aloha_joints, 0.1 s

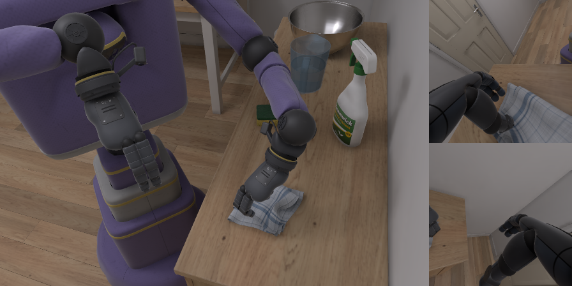R joints 101 14 -93 101 -120 86 -91, 504 0 1093, 0 0 -100, 100 0 0, 83, tips 17 -11 104, 26 92 107, 7 92 107. L joints 42 28 -34 74 69 -77 -59, 521 209 852, -2 5 -100, -21 98 5, 40, tips 17 -13 105, 26 -68 106, 7 -68 106. Torso joints 388. Camera 913 -23 1492, -67 25 -70, 44 89 -9
[0.728, 0.482, -0.601, 1.296, 1.213, -1.342, -1.023, 0.48, 0.017, -0.013, 0.105, 0.026, -0.068, 0.106, 0.007, -0.068, 0.106, 1.771, 0.249, -1.618, 1.764, -2.102, 1.503, -1.595, 1.00, 0.017, -0.011, 0.104, 0.026, 0.092, 0.107, 0.007, 0.092, 0.107, 0.388]

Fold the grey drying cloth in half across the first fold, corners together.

[0.723, 0.453, -0.616, 1.225, 1.213, -1.315, -1.098, 0.48, 0.017, -0.013, 0.105, 0.026, -0.068, 0.106, 0.007, -0.068, 0.106, 1.771, 0.249, -1.618, 1.764, -2.102, 1.503, -1.595, 1.00, 0.017, -0.011, 0.104, 0.026, 0.092, 0.107, 0.007, 0.092, 0.107, 0.388]
